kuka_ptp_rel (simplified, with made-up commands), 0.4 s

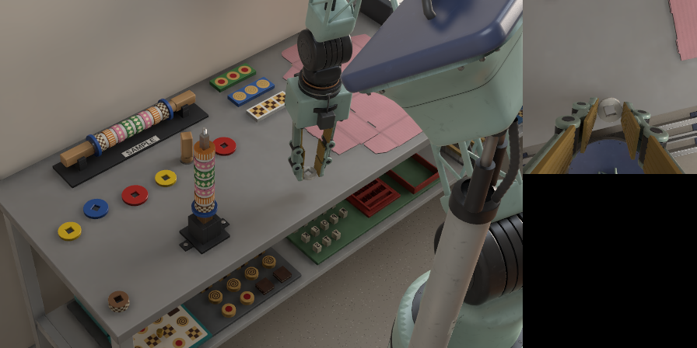R joints 15 40 132 1 7 6, 576 -151 86, 1 0 -100, -38 -93 0, 38. Torso joints 151. Base. Camera -367 886 1463, 51 -48 -71, -65 -76 4

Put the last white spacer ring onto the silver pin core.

PTP_REL {A1 -3.11, A2 -9.01, A3 -0.93, A4 0.01, A5 9.94, A6 3.66}
GRIP(31.0)
